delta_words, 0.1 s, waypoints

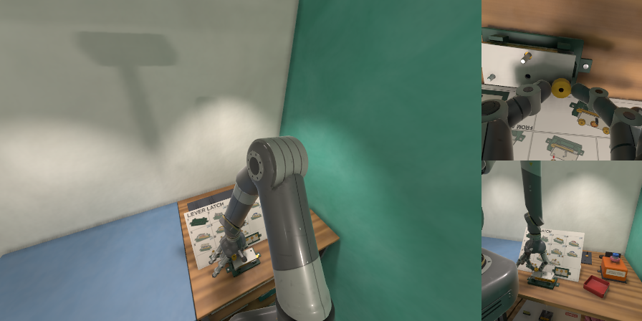R -34 828 391, 0 100 0, -88 0 -48, 24, tips 0 -26 175, 30 111 168, 0 22 177, -30 105 172. Base. Camera 906, 0 56 83, 100 0 0

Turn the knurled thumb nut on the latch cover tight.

R right 1 down 1 ccw 26 open 1t500500500i500500500m500501500r500503498 B500500500
